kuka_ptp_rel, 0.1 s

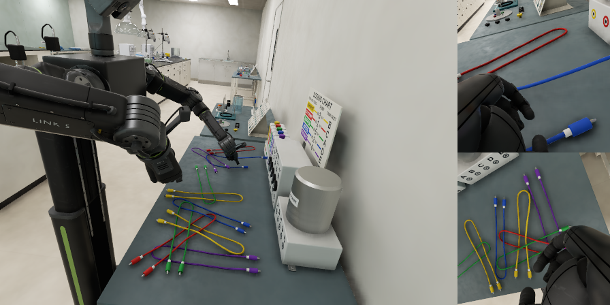R joints 26 110 -34 129 138 -57 73, 328 -253 364, -24 92 -32, 43 -19 -88, 11, tips 14 23 91, 15 56 92, 5 37 62, -8 34 55, -18 33 50. L joints 53 53 -92 83 26 -78 167, 506 435 38, 44 11 -89, 23 -97 0, 11, tips 14 -23 91, 15 -56 91, 5 -37 62, -8 -34 55, -18 -33 50. Torso joints 877. Base. Camera 470 -755 628, -1 91 -41, 99 6 9

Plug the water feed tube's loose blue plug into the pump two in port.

L: PTP_REL {A1 -0.14, A2 -0.83, A3 0.00, A4 -1.77, A5 -0.14, A6 1.15, A7 -0.67}
L: GRIP(10.6)
